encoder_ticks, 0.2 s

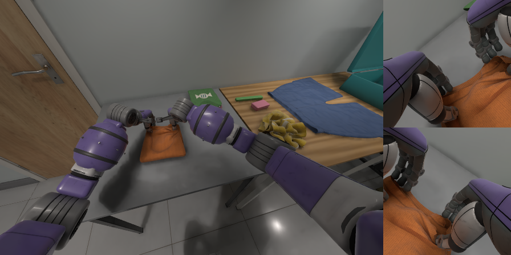R joints 78 17 -58 81 21 -66 50, 634 -13 818, 7 8 -99, 99 8 8, 31, tips 15 24 124, 21 70 125, 4 70 125, -13 71 122. L joints 66 17 -32 82 24 -66 19, 641 92 817, 6 -9 -99, -98 20 -8, 28, tips 15 -25 124, 21 -68 126, 4 -68 125, -13 -69 122. Torso joints 404. Base. Head -11 47. Camera 174 -16 1283, 67 -14 -73, -20 -98 0
2938,2238,1387,2965,2290,1293,2621,31,15,24,124,21,70,125,4,70,125,-13,71,122,2797,2238,1688,2986,2319,1292,2265,28,15,-25,124,21,-68,126,4,-68,125,-13,-69,122,404,0,0,2048,1918,2583

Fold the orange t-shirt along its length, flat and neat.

2935,2237,1383,2964,2264,1309,2629,38,15,19,124,21,75,125,4,75,125,-13,75,122,2790,2238,1687,2990,2301,1321,2268,33,15,-22,124,21,-72,126,4,-72,125,-13,-73,122,404,0,0,2048,1920,2583
